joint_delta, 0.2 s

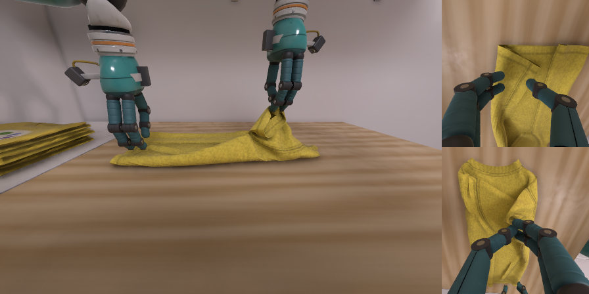R joints 111 57 -67 96 95 -96 -129, 530 -126 117, -1 0 -100, -97 -23 1, 0, tips 0 -5 146, 12 3 147, -12 5 147. L joints 102 68 -69 118 -97 87 79, 486 171 55, 14 2 -99, 99 10 14, 36, tips 0 27 146, 12 -26 147, -12 -26 147. Torso joints 373. Base. Head 0 22. Camera 187 0 152, 93 0 -38, 0 -100 0

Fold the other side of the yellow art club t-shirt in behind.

R493477494455483507447500t500525484i500480489m500478489 L500500500500500500500501t500501500i500500500m500500500 B500500500 E500501
